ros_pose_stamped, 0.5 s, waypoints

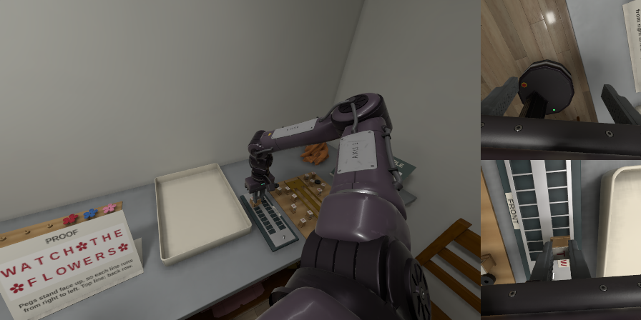R 411 -521 84, 0 0 -100, 41 91 0, 19. L 445 268 292, 0 0 -100, 67 -75 0, 110. Base. Camera 115 -67 666, 54 -61 -58, -75 -66 0
right_pose: {position: {x: 0.4105, y: -0.5209, z: 0.0840}, orientation: {x: 0.211, y: 0.978, z: -0.001, w: 0.001}}
right_gripper: {position: 0.0188}
left_pose: {position: {x: 0.4449, y: 0.2681, z: 0.2918}, orientation: {x: -0.934, y: -0.356, z: 0.002, w: 0.001}}
left_gripper: {position: 0.1100}
base: {forward: 0.0000, left: 0.0000, turn_left: 0.000}

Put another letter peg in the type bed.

right_pose: {position: {x: 0.4126, y: -0.5203, z: 0.0807}, orientation: {x: 0.214, y: 0.977, z: 0.000, w: 0.001}}
right_gripper: {position: 0.0000}
left_pose: {position: {x: 0.4440, y: 0.2673, z: 0.2925}, orientation: {x: -0.934, y: -0.356, z: 0.001, w: 0.001}}
base: {forward: 0.0001, left: 0.0000, turn_left: 0.001}
